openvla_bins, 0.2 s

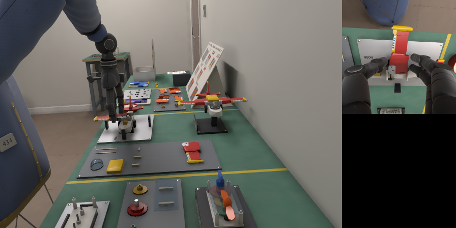R -215 -3 1110, 6 94 34, -1 -34 94, 57, tips 0 -40 176, 15 39 178, -15 39 178. Base. Camera 398, -6 -95 -32

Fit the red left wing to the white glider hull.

128 128 128 128 128 128 114 128 128 128 128 128 128 128 128 128 128 128 128
